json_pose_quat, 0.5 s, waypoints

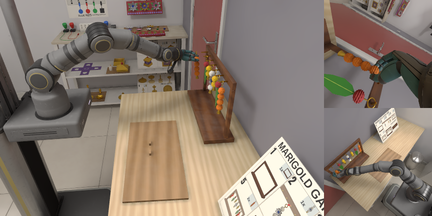R 705 270 234, 94 -1 -34, 3 100 6, 19, tips 13 24 104, 18 57 105, 3 54 104. Base. Camera 449 -884 703, 6 84 -55, 100 -8 -2
{"arm": {"position": [0.705, 0.270, 0.234], "rotation": [0.573, 0.026, 0.819, 0.015], "gripper": 0.019, "thumb": [0.013, 0.024, 0.104], "index": [0.018, 0.057, 0.105], "middle": [0.003, 0.054, 0.104]}, "base": [0.000, 0.000, 0.000]}

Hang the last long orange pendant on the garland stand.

{"arm": {"position": [0.723, 0.269, 0.236], "rotation": [0.542, 0.025, 0.840, 0.013], "gripper": 0.005, "thumb": [0.015, 0.038, 0.100], "index": [0.017, 0.044, 0.102], "middle": [0.003, 0.053, 0.103]}}
